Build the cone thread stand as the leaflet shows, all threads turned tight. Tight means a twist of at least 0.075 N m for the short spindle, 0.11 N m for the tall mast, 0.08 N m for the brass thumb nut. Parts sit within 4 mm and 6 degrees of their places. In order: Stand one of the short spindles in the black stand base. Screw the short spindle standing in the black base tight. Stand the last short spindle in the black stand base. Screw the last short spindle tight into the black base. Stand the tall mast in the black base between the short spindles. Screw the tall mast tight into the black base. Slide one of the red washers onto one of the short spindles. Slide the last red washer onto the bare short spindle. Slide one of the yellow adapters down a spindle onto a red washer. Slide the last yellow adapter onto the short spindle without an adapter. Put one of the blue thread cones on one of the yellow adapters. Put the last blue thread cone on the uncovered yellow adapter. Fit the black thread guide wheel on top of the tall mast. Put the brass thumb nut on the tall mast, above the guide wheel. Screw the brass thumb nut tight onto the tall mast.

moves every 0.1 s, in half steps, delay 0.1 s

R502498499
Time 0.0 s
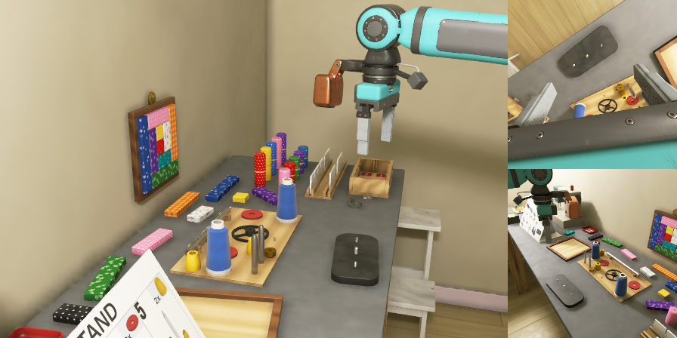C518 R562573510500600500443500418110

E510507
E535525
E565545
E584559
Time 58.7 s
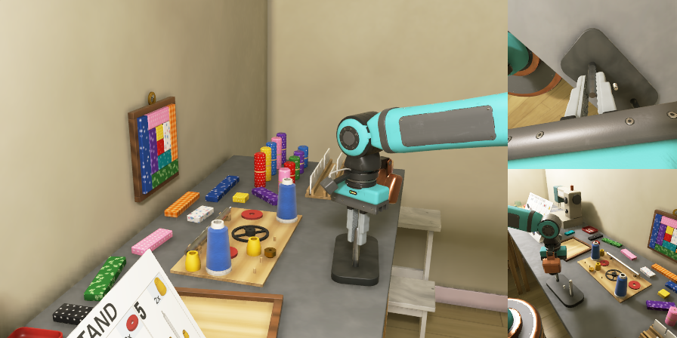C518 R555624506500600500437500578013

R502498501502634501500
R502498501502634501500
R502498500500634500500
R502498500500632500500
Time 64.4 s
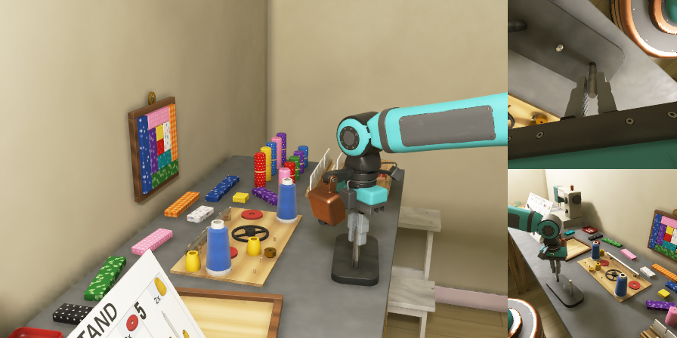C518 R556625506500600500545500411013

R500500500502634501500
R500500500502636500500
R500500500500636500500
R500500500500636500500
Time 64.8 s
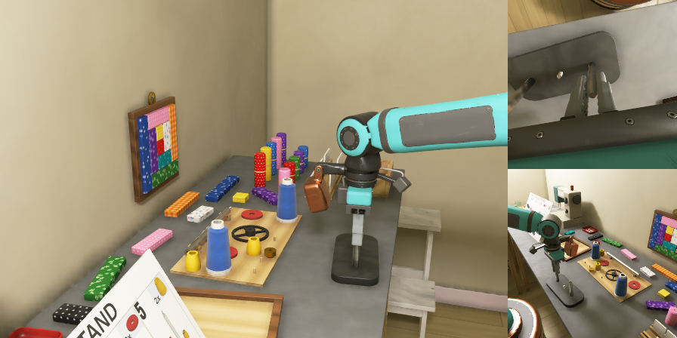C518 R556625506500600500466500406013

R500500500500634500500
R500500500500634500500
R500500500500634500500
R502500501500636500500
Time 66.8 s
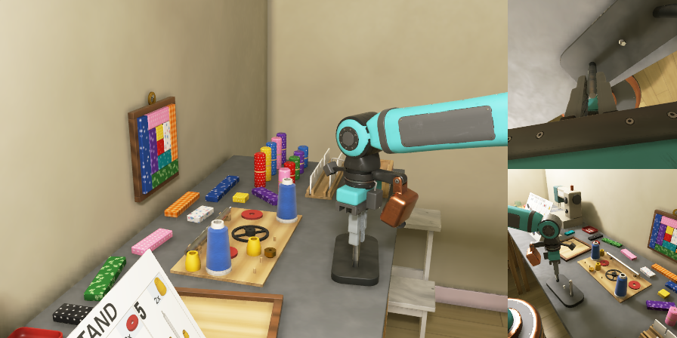C518 R555625506500600500563500577013

R502500499500496500510
R502500499500484500500
R502500499500448500500
R502498499500408500500
R502498499500378500500
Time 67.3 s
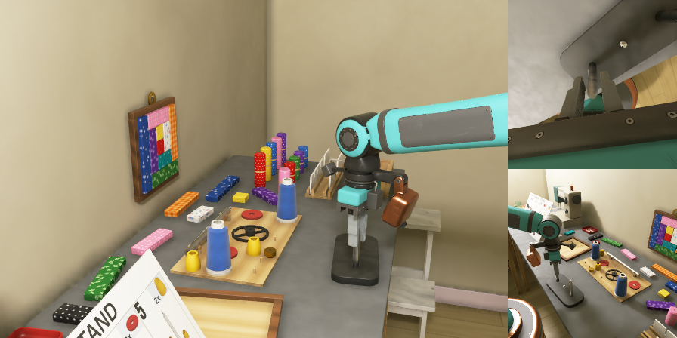C518 R555625506500600500555500583023

R502498499500368500500
R502498500500364500500
R502498500500364500500
R502498498502364500500
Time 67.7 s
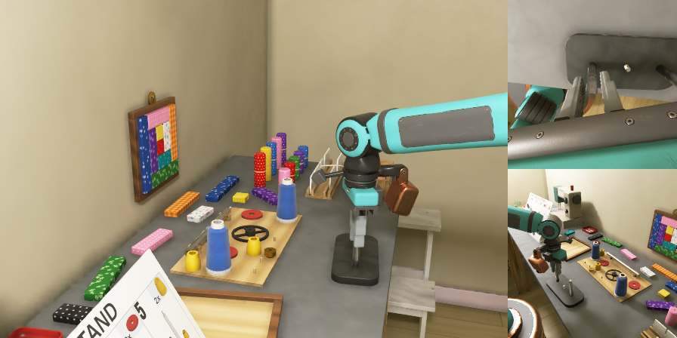C518 R555625507500600500483500599023

R501498498502366501500
R501498498502366501500
R501498499500366500500
R502498499500366500500
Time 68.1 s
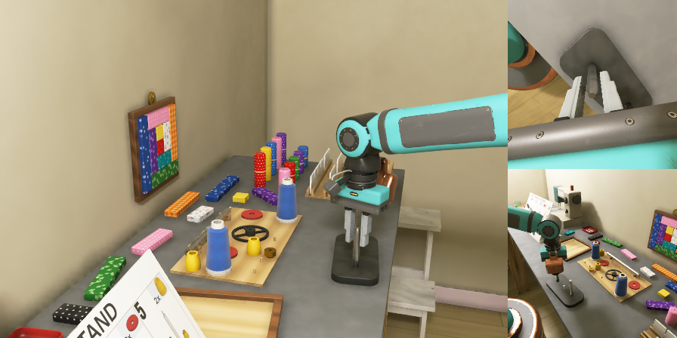C518 R555625506500600500416500555023

R502496499500364500500
R502496500500364500500
R502498500500364500500
R500498498500366500500
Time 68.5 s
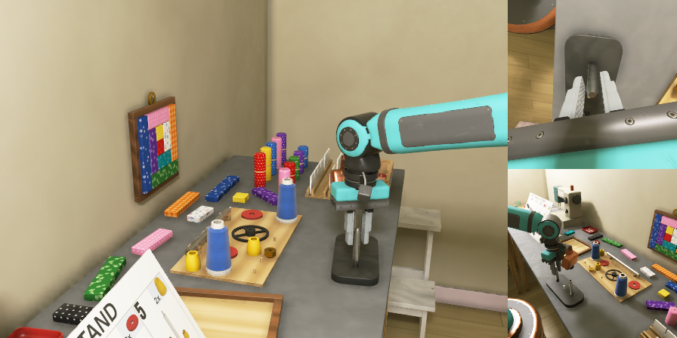C518 R555625507500600500403500477023

R501498498500366500500
R501498498500366500500
R501498499500366500500
R502498499500364500500
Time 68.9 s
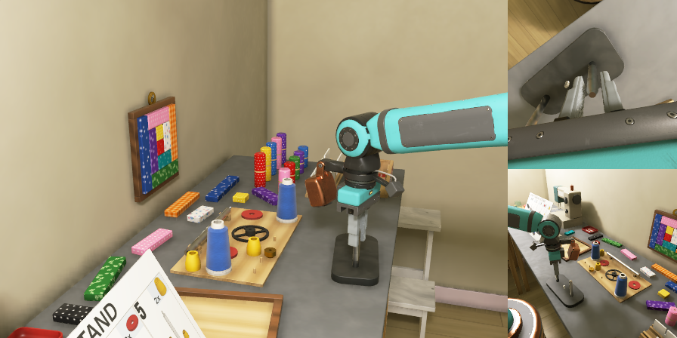C518 R555625506500600500442501419023

R502498499500364500500
R502498500498364500500
R502498500498366500500
R501498498500366500500
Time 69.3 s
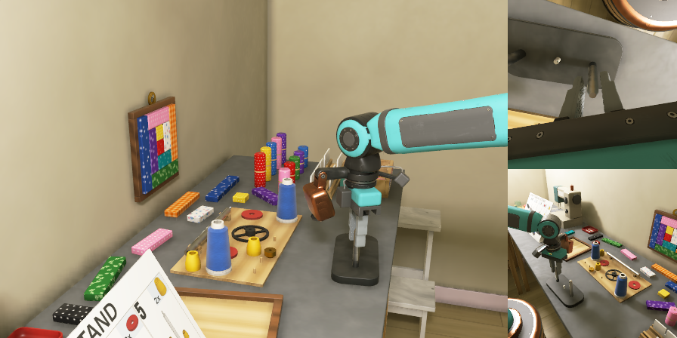C518 R555625507500600501529501404023

R501498498500366500500
R501498498500366500500
R502498499500364500500
R500498500500364500500
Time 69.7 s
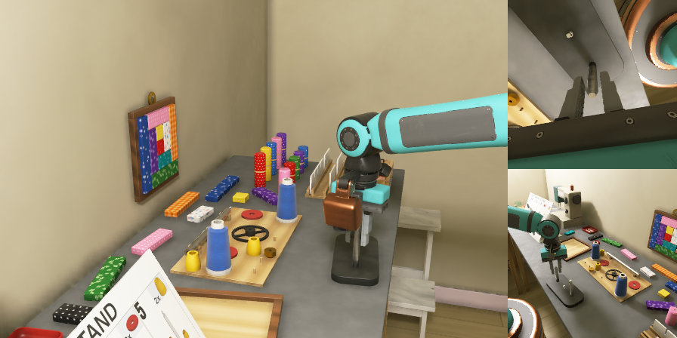C518 R555625506500600500589500455023

R502498499500364500500
R500498500500386498500
R502498498500428498500
R501498498
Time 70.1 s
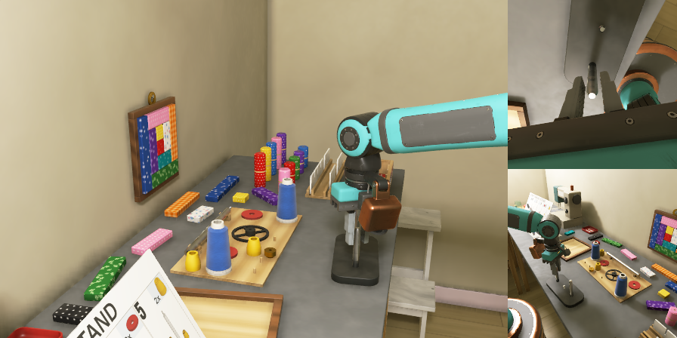C518 R555625507500600500595500533023

hold
hold
hold
R501498498500504500477
R501498498500516500500
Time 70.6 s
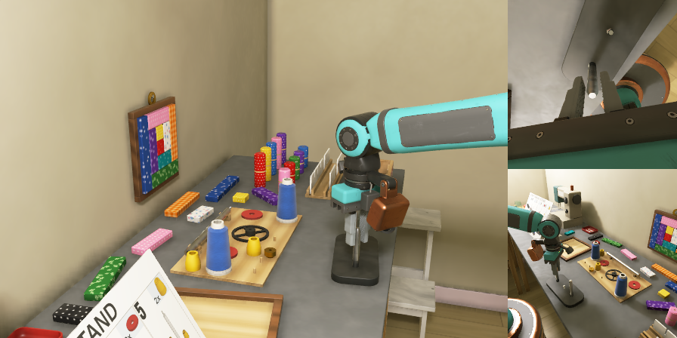C518 R555625507500600500589500545023

R503500499499552502500
R503500499499592502500
R503500499500622500500
R500500498500632500500
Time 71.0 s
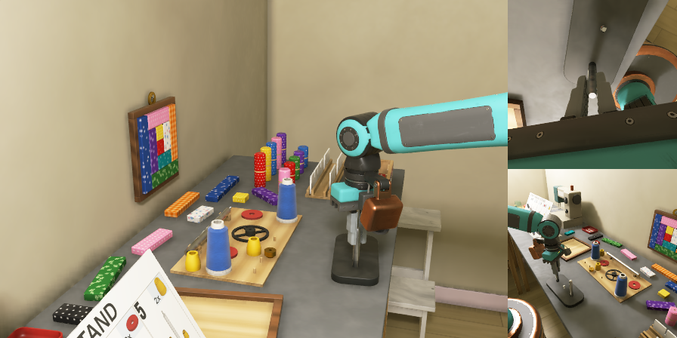C518 R555625506500600500598500521013

R502500500500636500500
R502500500500634500500
R502500499500634500500
R500500500500634500500
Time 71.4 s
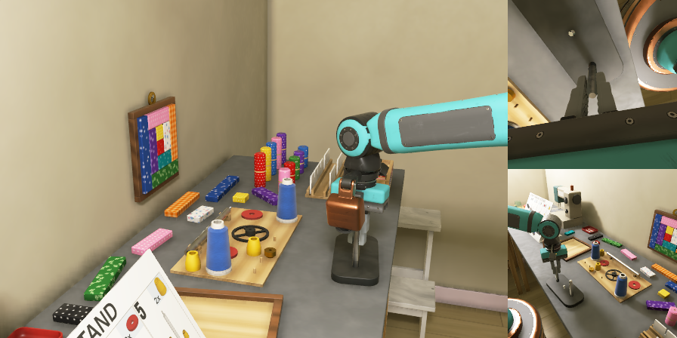C518 R555625506500600500583500444013

R500500500500636500500
R500500500500636500500
R500500500500636500500
R500500500500634500500
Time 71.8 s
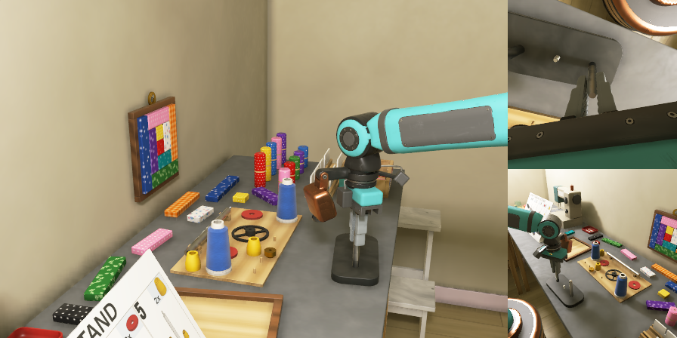C518 R556625506500600500516500401013

R500500500500634500500
R500500500500634500500
R500500500500636500500
R500500500500636500500
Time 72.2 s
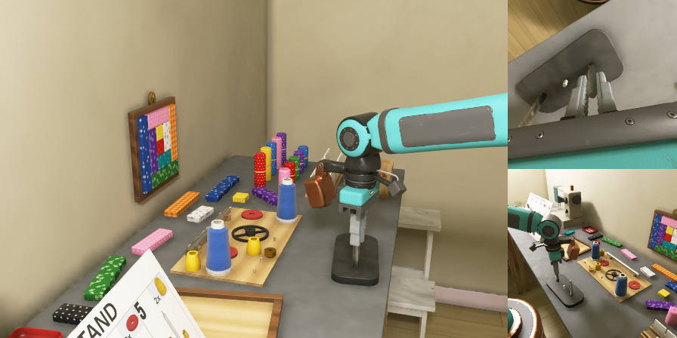C518 R556625506500600500439500421013

R502500501500634500500
R502500501500634500500
R502500501500634500500
R502500500500636500500
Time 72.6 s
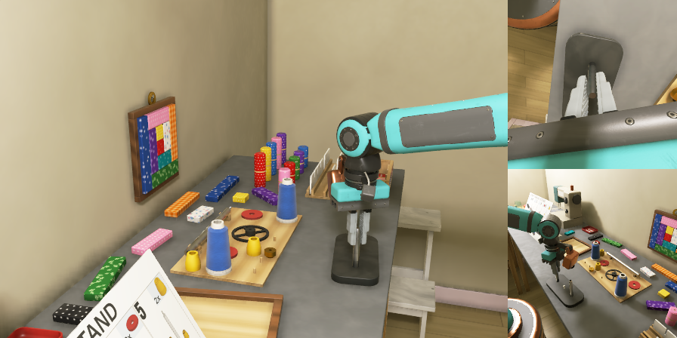C518 R555625506500600500401500490013

R502500502500636500500
R501500502500636500500
R501500502500634500500
R501500502500634500500
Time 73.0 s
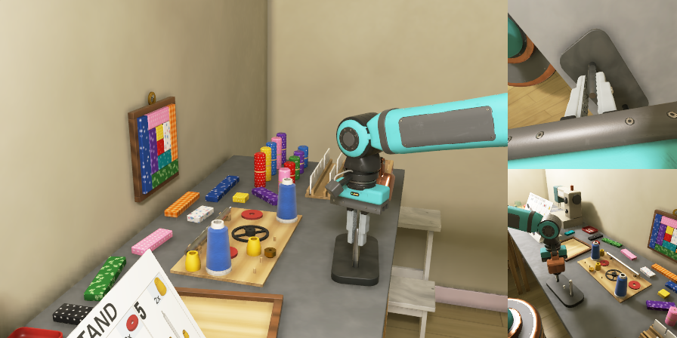C518 R555625506500600500425500566013

R502500501500634500500
R502500501500636500500
R502500500500636500500
R502500500500634500500
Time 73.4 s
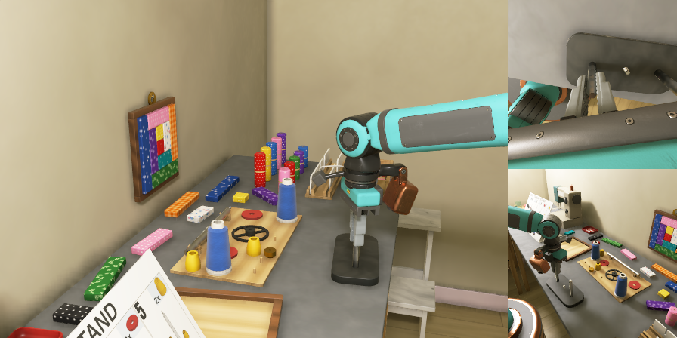C518 R555625506500600500486500599013

R502500500500614500500
R502500499500572500500
hold
hold
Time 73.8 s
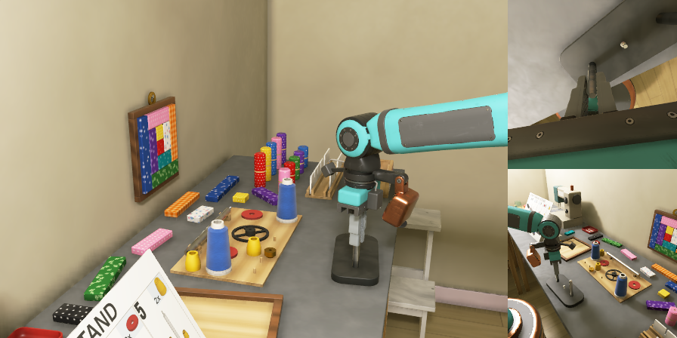C518 R555625506500600500560500580013

hold
hold
R502500499500496500510
R502500499500484500500
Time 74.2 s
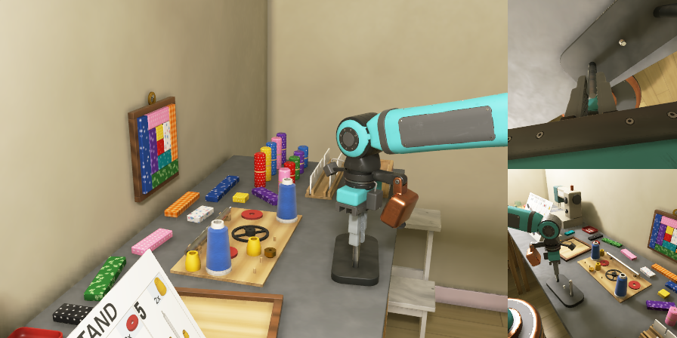C518 R555625506500600500563500577013

R502500499500446500500
R502498499500406500500
R502498499500378500500
R502498499500368500500
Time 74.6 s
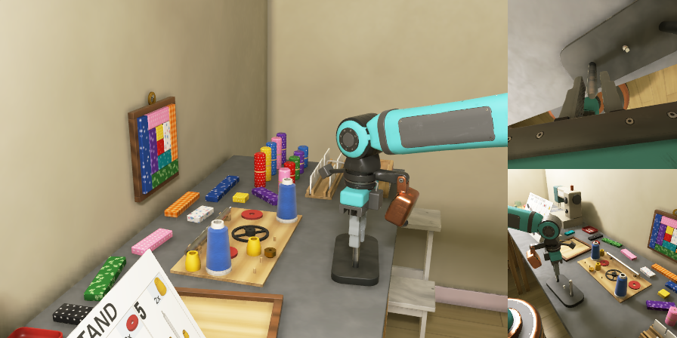C518 R555625506500600500541500591023

R502498500500366500500
R502498500502364500500
R500498500502364500500
R501498498502364501500
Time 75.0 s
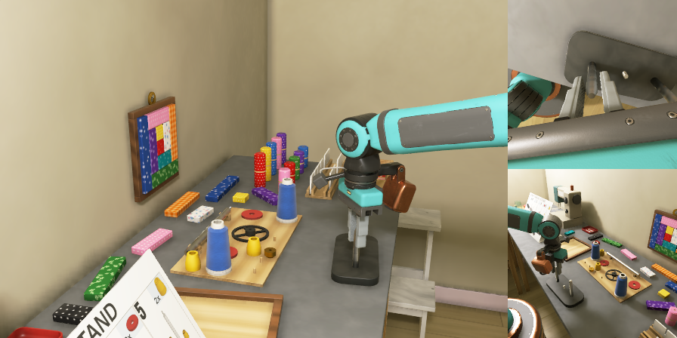C518 R555625507500600500463500593023

R501498498500366500500
R501498499500366500500
R502496499500364500500
R502498499500364500500
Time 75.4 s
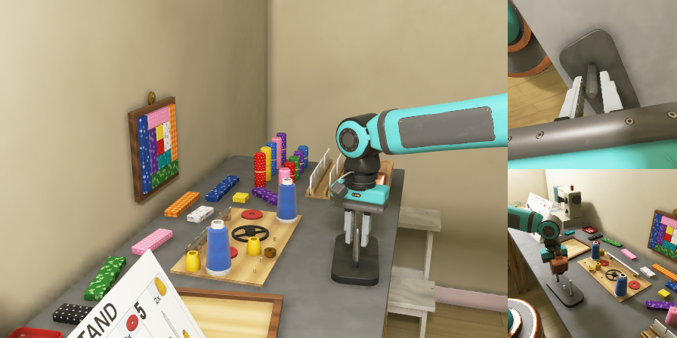C518 R555625507500600500411500545023

R502498498500364500500
R502498498500372500500
R500498498500410500500
hold
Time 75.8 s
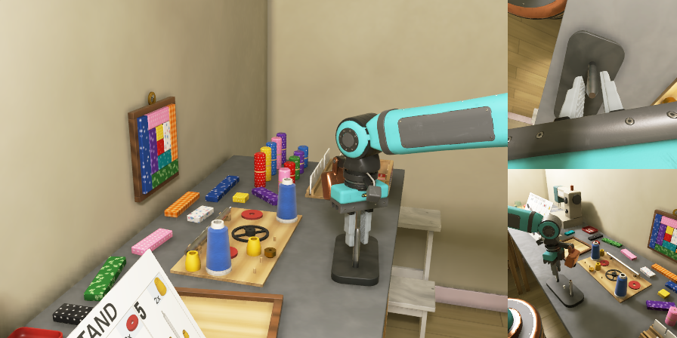C518 R555625506500600500410500457023

R501498498499486502500
hold
R503498500
hold
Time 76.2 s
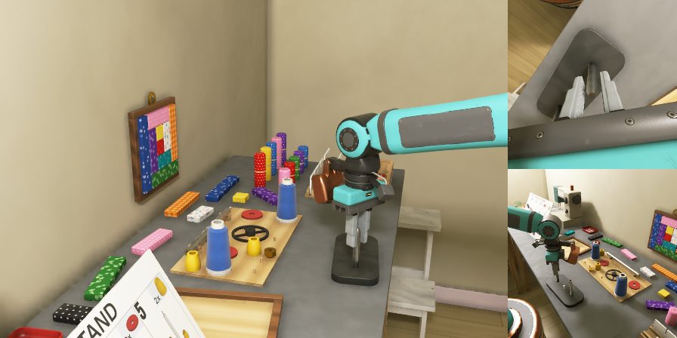C518 R555625506500600500420500440023

R500498500500502500477
R501498498500504500500
R501498498500514500500
R503498500500552500500
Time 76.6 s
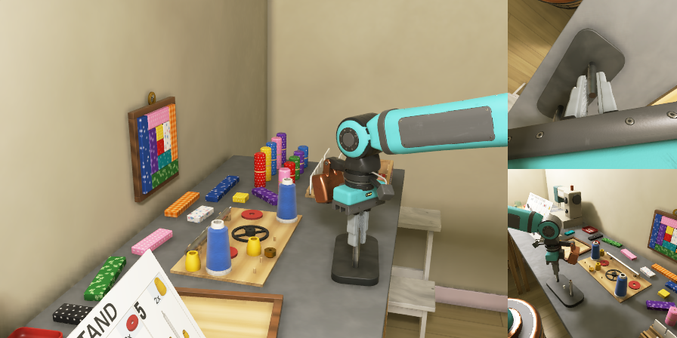C518 R555625506500600500420500441013

R501498498500592500500
R503498499500622500500
R503498499500630500500
R502498500500634500500
